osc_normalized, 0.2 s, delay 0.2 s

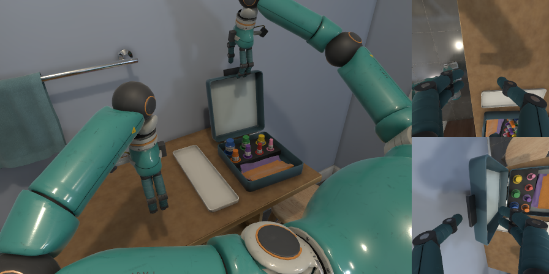R 645 -145 306, 33 -7 -94, -92 18 -34, 65, tips 0 -41 146, 12 41 147, -12 41 147. L 401 298 170, 8 -2 -100, 98 -19 9, 60, tips 0 39 146, 12 -37 147, -12 -38 147. Camera -40 427 593, 71 -45 -54, -56 -83 -5

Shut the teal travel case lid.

[0.020, -0.005, -0.053, 0.002, 0.027, 0.001, 0.07, 0.000, 0.006, 0.000, 0.000, -0.006, 0.000, 0.000, -0.006, 0.000, 0.000, 0.000, 0.000, 0.000, 0.000, 0.000, 0.05, 0.000, 0.000, 0.000, 0.000, 0.000, 0.000, 0.000, 0.000, 0.000]
